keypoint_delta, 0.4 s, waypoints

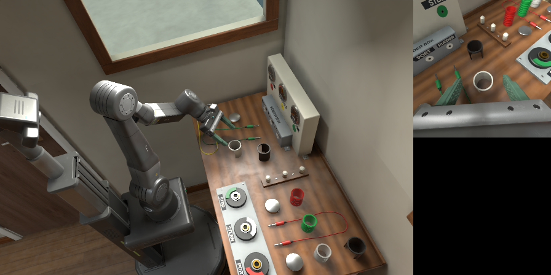R -58 945 727, 63 72 -28, -40 0 -92, 81. Camera 1940, -12 79 60, 99 16 0

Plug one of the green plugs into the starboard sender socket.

R517556492501499499501499499
